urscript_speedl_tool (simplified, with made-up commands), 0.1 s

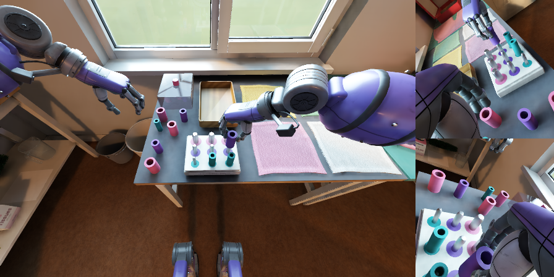R 78 354 258, -3 100 -2, -87 -2 49, 24, tips 15 27 124, 24 66 126, 6 65 125, -10 43 56. L -249 301 318, 0 100 0, -99 0 -10, 49, tips 15 -15 124, 23 -79 125, 6 -79 125, -10 -40 66. Base. Head 0 55. Camera 494, 0 82 57, 100 0 0

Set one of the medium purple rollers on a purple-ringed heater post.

right: speedl(in_tool([0.004, -0.009, 0.033, 0.00, 0.00, 0.00]), a=5)
right: rq_move(232)
right: set_thumb([0.000, 0.000, 0.000])
right: set_index([0.000, 0.000, 0.000])
right: set_middle([0.000, 0.000, 0.000])
right: set_ring([0.000, 0.000, 0.000])
left: speedl(in_tool([0.000, 0.000, 0.000, 0.00, 0.00, 0.00]), a=5)
left: rq_move(122)
left: set_thumb([0.000, 0.000, 0.000])
left: set_index([0.000, 0.000, 0.000])
left: set_middle([0.000, 0.000, 0.000])
left: set_ring([0.000, 0.000, 0.000])
set_base([0.000, 0.000, 0.00])
set_head([0.00, 0.00])
